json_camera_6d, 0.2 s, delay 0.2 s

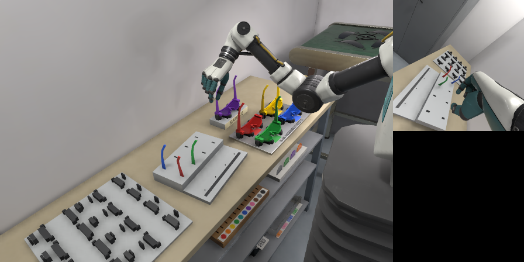R 65 -117 988, -14 87 48, -62 30 -73, 13, tips 15 27 124, 15 66 125, 6 44 74, -10 40 66, -22 39 60. Base. Camera 697, -9 -82 -56
{"arm": {"position": [0.065, -0.117, 0.988], "rotation": [0.774, 0.394, -0.496, -0.619, 0.301, -0.725], "gripper": 0.013, "thumb": [0.015, 0.027, 0.124], "index": [0.015, 0.066, 0.125], "middle": [0.006, 0.044, 0.074], "ring": [-0.010, 0.040, 0.066], "little": [-0.022, 0.039, 0.060]}, "base": [0.000, 0.000, 0.000]}

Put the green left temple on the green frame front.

{"arm": {"position": [0.006, -0.042, 0.923], "rotation": [0.833, 0.287, -0.473, -0.546, 0.289, -0.787], "gripper": 0.013, "thumb": [0.015, 0.027, 0.124], "index": [0.015, 0.066, 0.125], "middle": [0.006, 0.044, 0.074], "ring": [-0.010, 0.040, 0.066], "little": [-0.021, 0.039, 0.060]}, "base": [0.000, 0.000, 0.000]}
